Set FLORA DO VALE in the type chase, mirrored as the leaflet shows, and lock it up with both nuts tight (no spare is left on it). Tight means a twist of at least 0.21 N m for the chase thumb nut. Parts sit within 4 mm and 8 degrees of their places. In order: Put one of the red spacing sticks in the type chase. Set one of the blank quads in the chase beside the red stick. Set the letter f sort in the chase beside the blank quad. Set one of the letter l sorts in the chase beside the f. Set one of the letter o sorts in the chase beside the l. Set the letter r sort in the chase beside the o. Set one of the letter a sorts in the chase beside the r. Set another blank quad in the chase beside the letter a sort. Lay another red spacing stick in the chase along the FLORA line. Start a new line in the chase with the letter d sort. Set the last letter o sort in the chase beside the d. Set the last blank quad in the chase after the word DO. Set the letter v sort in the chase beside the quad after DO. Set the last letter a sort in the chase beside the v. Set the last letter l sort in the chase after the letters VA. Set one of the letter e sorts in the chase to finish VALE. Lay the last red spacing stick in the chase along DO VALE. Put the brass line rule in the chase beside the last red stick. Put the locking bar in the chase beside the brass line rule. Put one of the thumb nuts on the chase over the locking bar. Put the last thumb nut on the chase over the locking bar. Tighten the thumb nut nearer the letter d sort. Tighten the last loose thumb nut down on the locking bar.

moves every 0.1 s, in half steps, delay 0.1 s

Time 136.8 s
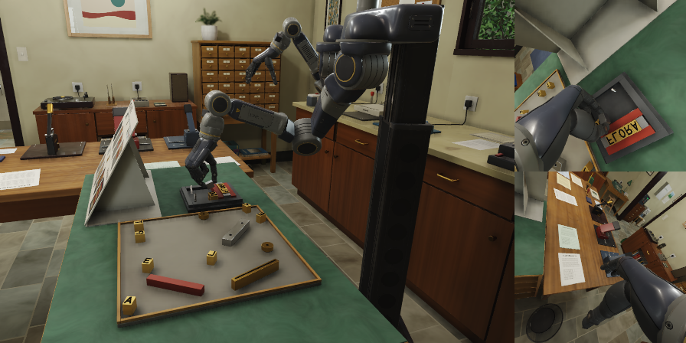C520 R506539636500600500405500530096t515488623i521606624m504606625r487607622l472604602e579543655 L465601505535593511588463530008t515471624i515439625m507455563r490458556l478458551e540571526

L501518496504504501500
L500518498
L502514498502502500500
L503508495
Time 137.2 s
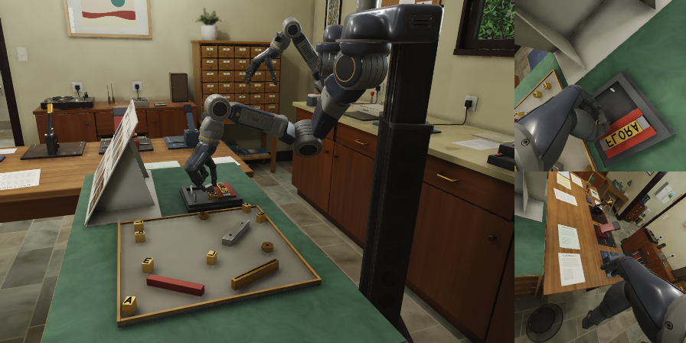C520 R506539636500600500405500530096t515488623i521606624m504606625r487607622l472604602e579543655 L465604505535593512589463528008t515471624i515439625m507455563r490458556l478458551e540572525

L504504493
L503510495
L503516497
L502512498
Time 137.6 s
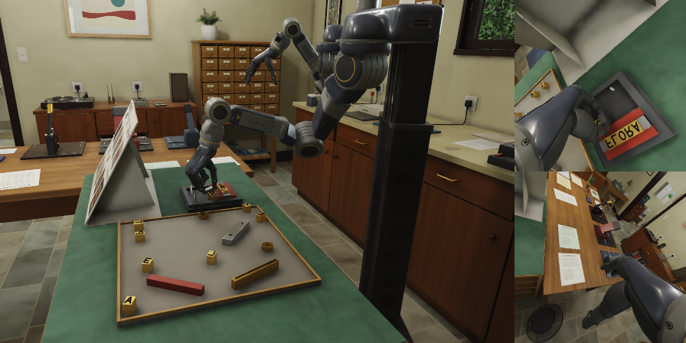C520 R506539636500600500405500530096t515488623i521606624m504606625r487607622l472604602e579543655 L465606504535593512589463527008t515471624i515439625m507455563r490458556l478458551e541573524

L502506498
hold
hold
hold
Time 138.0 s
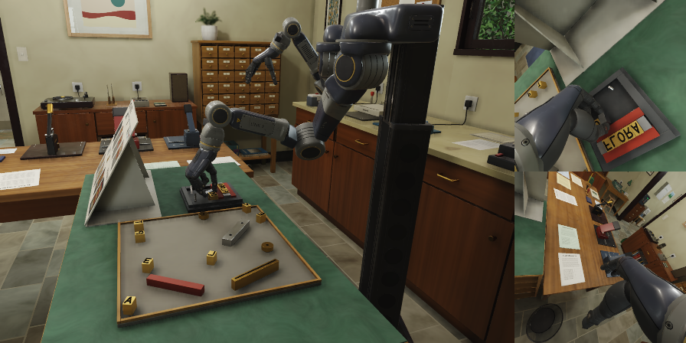C520 R506539636500600500405500530096t515488623i521606624m504606625r487607622l472604602e579543655 L465608504535593512589463527008t515471624i515439625m507455563r490458556l478458551e542574524

L503498497t501492498i501507498
Lt500501500i500501500
Lt500502500i500499500
Lt500503500i500498500
Lt500503500i500496500
